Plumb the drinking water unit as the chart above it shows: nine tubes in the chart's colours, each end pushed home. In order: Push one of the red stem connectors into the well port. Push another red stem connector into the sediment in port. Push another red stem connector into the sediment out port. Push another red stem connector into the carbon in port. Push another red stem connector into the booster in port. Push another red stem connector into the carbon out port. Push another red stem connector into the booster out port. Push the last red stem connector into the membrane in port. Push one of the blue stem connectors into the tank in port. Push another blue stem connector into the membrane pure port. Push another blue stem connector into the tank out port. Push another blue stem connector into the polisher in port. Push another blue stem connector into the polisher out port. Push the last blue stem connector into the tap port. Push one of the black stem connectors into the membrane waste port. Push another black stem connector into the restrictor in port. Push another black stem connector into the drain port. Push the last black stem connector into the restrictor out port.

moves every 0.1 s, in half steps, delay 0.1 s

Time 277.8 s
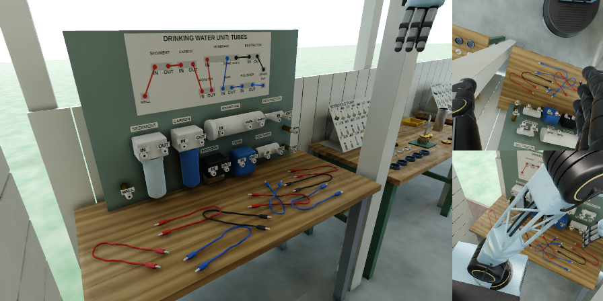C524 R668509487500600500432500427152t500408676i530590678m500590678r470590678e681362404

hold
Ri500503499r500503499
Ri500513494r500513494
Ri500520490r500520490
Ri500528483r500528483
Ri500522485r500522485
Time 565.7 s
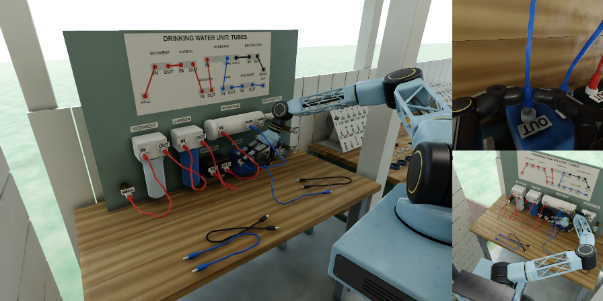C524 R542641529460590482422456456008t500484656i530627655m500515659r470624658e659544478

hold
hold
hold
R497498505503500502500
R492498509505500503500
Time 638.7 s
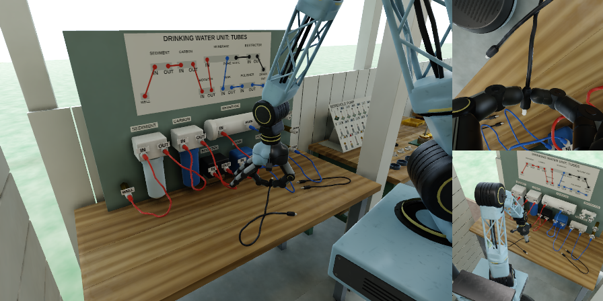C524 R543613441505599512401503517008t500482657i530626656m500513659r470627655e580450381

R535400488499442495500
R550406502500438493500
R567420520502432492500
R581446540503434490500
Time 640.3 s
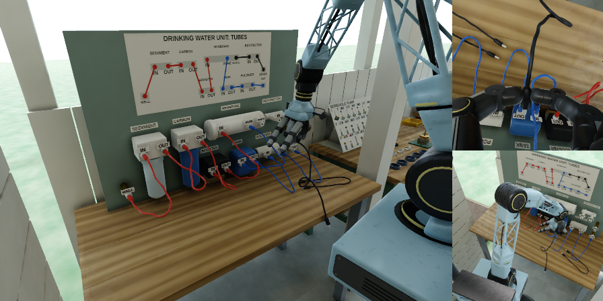C524 R572598494491600503425496434008t500482657i530626656m500513659r470627655e590452402

R451492601483510513500
R452492595484508511500
R453492589487506511500e473554579
R455494582489506510500
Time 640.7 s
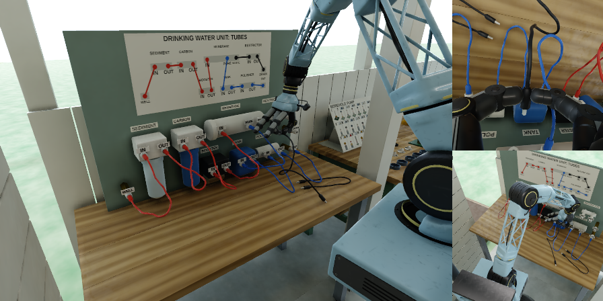C524 R562596514484598492422482440008t500482657i530626656m500513659r470627655e583463422

R459496571493504508500
R468498558497502505500
R481498535
R492500514501502503500
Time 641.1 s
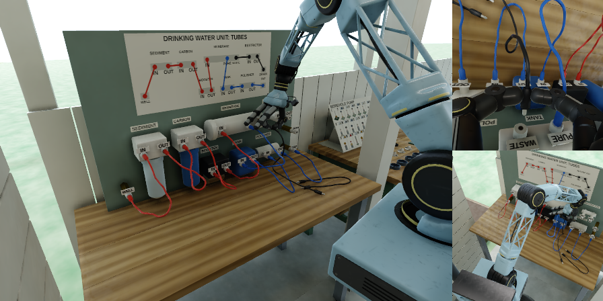C524 R554596528479597487422476443008t500482657i530626656m500513659r470627655e579474435

hold
hold
hold
R494498510497502498500
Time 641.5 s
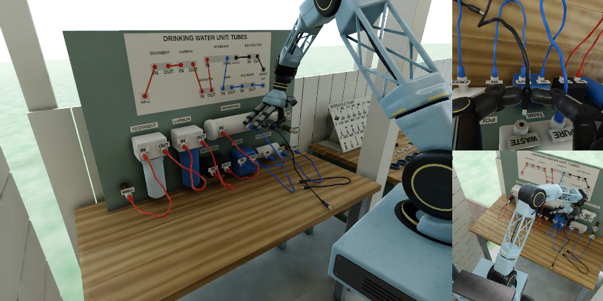C524 R554596528478597487422475443008t500482657i530626656m500513659r470627655e579474436

R488498523496502495500
R486500527496502495500
R488500521
R492498514
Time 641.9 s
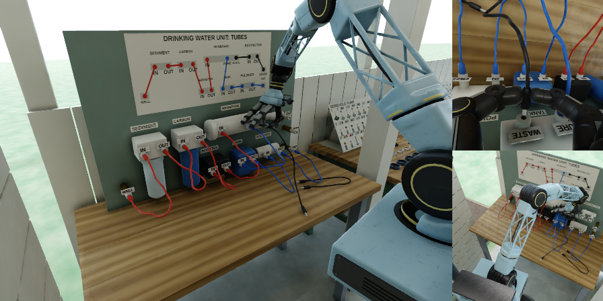C524 R552596532481597485420476445008t500482657i530626656m500513659r470627655e577477439

R493500512
R495500509
hold
hold
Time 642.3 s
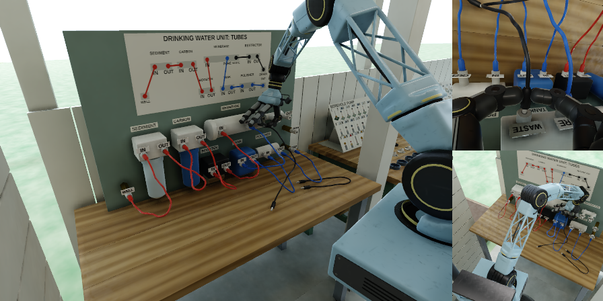C524 R551596534481597485420476445008t500482657i530626656m500513659r470627655e576479440

hold
R497498505
R494498510
R492500514
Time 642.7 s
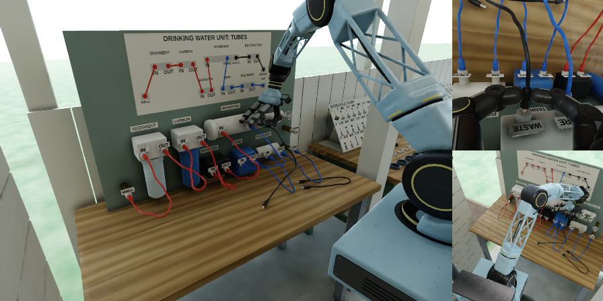C524 R551595534480597485420476445008t500482657i530626656m500513659r470627655e576479441

R491500515
R491500515
R490498517e489514510
R491500515
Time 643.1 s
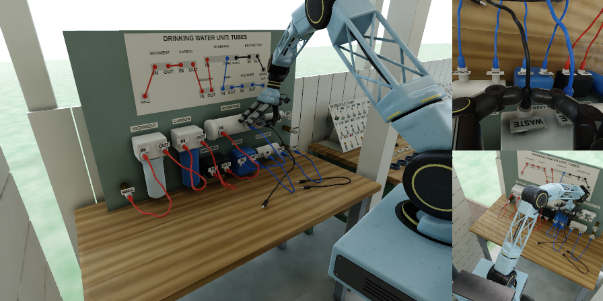C524 R549596536480597485420476445008t500482657i530626656m500513659r470627655e576480442

hold
R495498509
hold
hold
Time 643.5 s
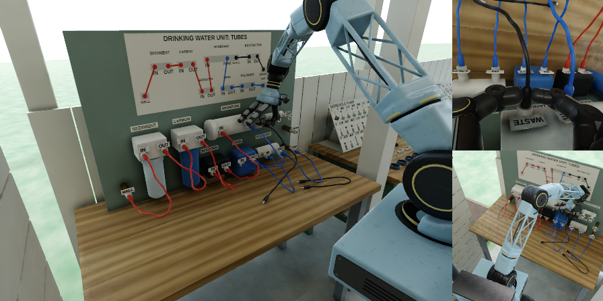C524 R549596537480597485420475445008t500482657i530626656m500513659r470627655e575481442

R498498503
R501498498
R502498497
hold
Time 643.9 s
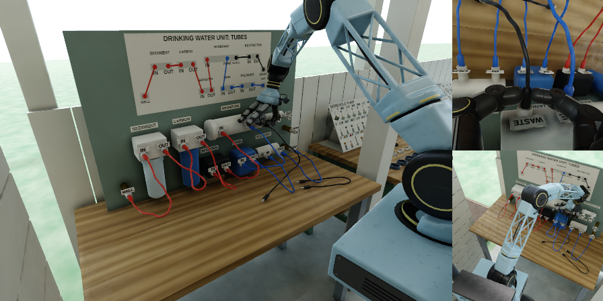C524 R549596537480597486420476445008t500482657i530626656m500513659r470627655e575481442

hold
R503500499t500512493m500480488
Rt500505498m500492496
Rt500499500m500499500
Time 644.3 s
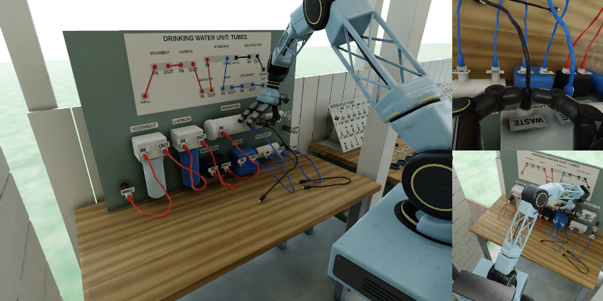C524 R549596537480597485420476445009t500482657i530626656m500514659r470627655e575481442

Rm500500499
Rt500499500m500500499
Rm500500499
Rt500497500m500501500
Rt500493500m500507500
Rt500492500i500499501m500509500r500499501
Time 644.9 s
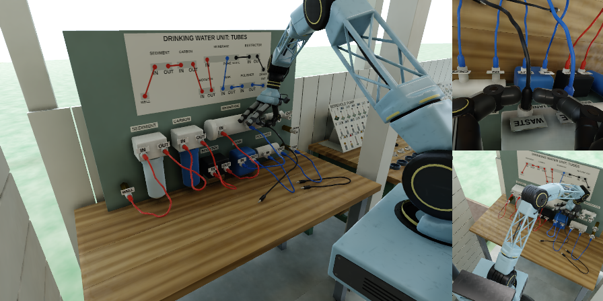C524 R550596537480597485420476445015t500479657i530626656m500517659r470627655e575481442

Rt500496500r500498502
R498498499t500499501m500503501
Rm500500501
hold
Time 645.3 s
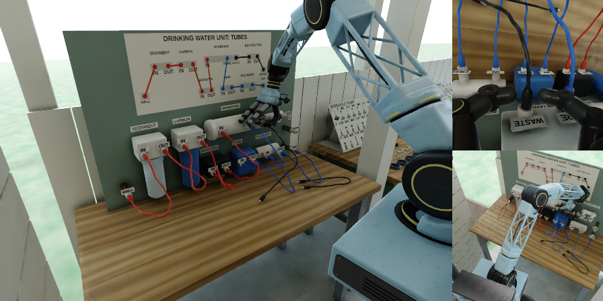C524 R549596536480597485420476445028t500474657i530625656m500525660r470625656e575481442

Rt500501500m500499500
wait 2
R515482486
R536464471500504500500
R564456459505514499500
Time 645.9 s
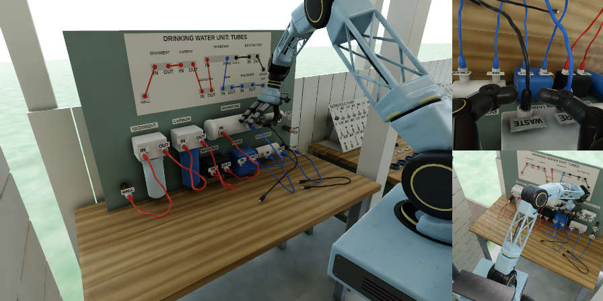C524 R551594535481597485420476445026t500474658i530625656m500524660r470625657e576480441

R584466457510524499500
R598482459514534497500e532436428
R608494458516544493500
R606498449514554488500
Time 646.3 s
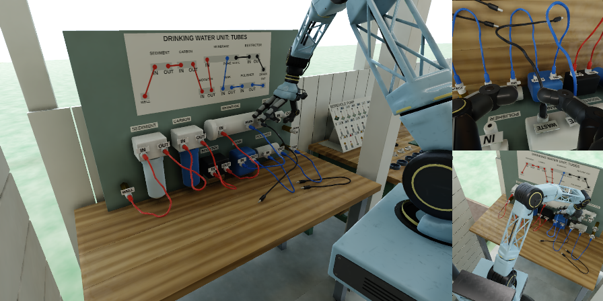C524 R571588526480598499409482463026t500474658i530625656m500524660r470625657e584464425

R600498439510560483500
R590492428505564480500
R583492421502564478500e490468419
R580492418499558478500e488474427
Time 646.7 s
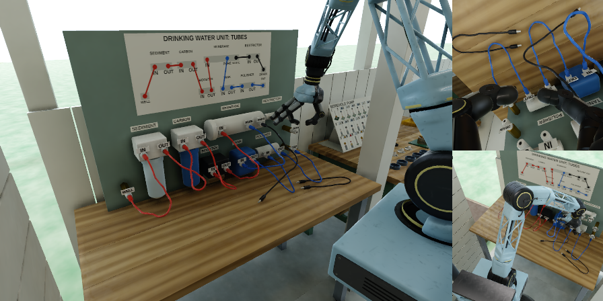C524 R591587512494599510400494505026t500474658i530625656m500524660r470625657e586455408

R580494415497552482500e494478436
R581496416494542482500
R578498418494534482500
R565500432495526485500
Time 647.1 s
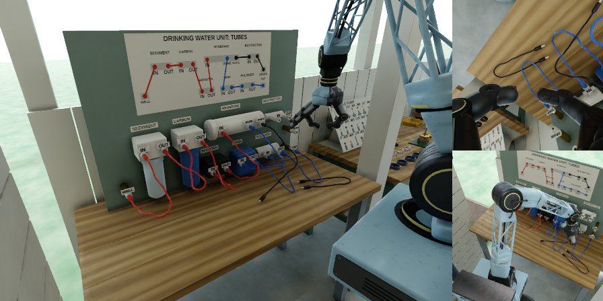C524 R607586495508599508407505536026t500474658i530625656m500524660r470625657e588451396

R548500447495518490500
R528500470
hold
R500498500498500496500
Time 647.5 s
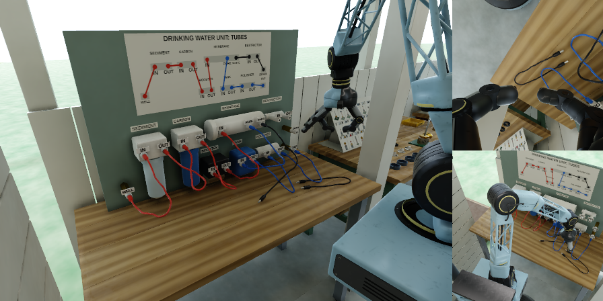C524 R614587487512599505410509543026t500474658i530625656m500524660r470625657e591449392

hold
hold
hold
R478516494499490502500
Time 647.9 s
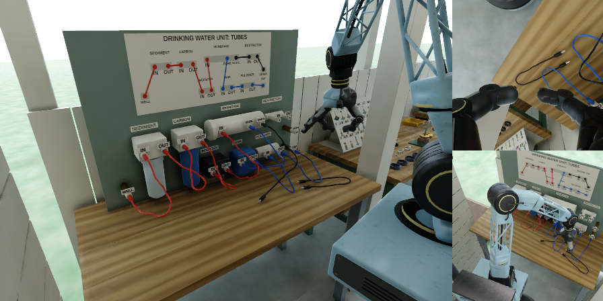C524 R614586487514599504410511543026t500474658i530625656m500524660r470625657e590449392

R453532488499476502500
R440544480497456501500
R438546474496442500500
R440546471495434501500
